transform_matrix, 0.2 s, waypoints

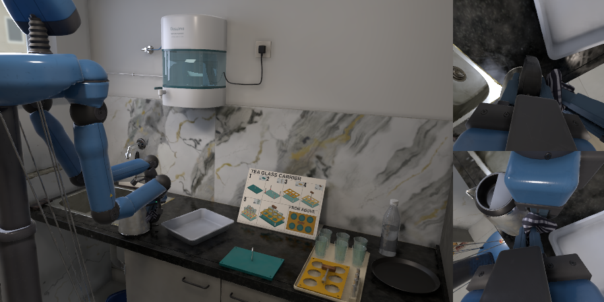R 464 8 143, 15 63 -76, 97 -24 -1, 10. L 515 61 127, 0 0 -100, -54 -84 0, 39. Base. Camera -464 -1306 810, 72 65 -23, 67 -74 2
right matrix: 0.192 0.970 0.148 0.464 0.734 -0.242 0.634 0.008 0.651 -0.013 -0.759 0.143; gripper: 0.010
left matrix: 0.843 -0.539 0.002 0.515 -0.539 -0.843 -0.003 0.061 0.003 0.002 -1.000 0.127; gripper: 0.039
base: 0.000 0.000 0.000

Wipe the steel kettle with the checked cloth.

right matrix: 0.161 0.976 0.144 0.457 0.733 -0.216 0.645 0.025 0.661 0.002 -0.751 0.135; gripper: 0.006
left matrix: 0.843 -0.539 0.003 0.515 -0.539 -0.843 -0.003 0.061 0.004 0.001 -1.000 0.127; gripper: 0.029
